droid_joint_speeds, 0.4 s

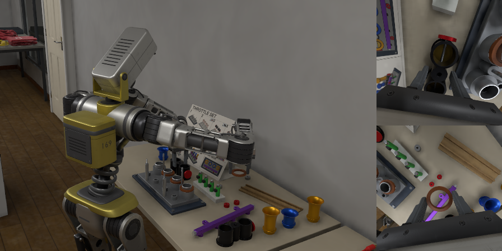R joints 69 80 -74 112 -94 77 -5, 403 -359 183, 14 10 -98, 59 -81 0, 60. L joints 89 3 -125 57 -70 60 -63, 526 41 61, 0 0 -100, -92 39 0, 52. Torso joints 472. Base. Camera -1027 -1138 931, 76 56 -33, 60 -80 2

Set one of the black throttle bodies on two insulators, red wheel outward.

[0.00, 0.00, 0.00, 0.00, 0.00, 0.00, 0.00, 0.54, -0.12, -0.05, -0.01, -0.13, -0.03, -0.05, -0.05, 0.53, 0.000, 0.000, 0.000, 0.000]
